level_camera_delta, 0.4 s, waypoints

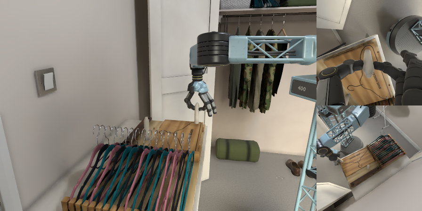R 227 424 1271, 3 100 -4, 78 -5 -62, 20, tips 0 -25 158, 30 95 176, 0 18 160, -30 95 176. Base. Camera 541, 0 30 96, 100 1 0

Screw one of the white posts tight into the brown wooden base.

R500500498500563501485t500511495i500500500m500483491r500500500 B500500500
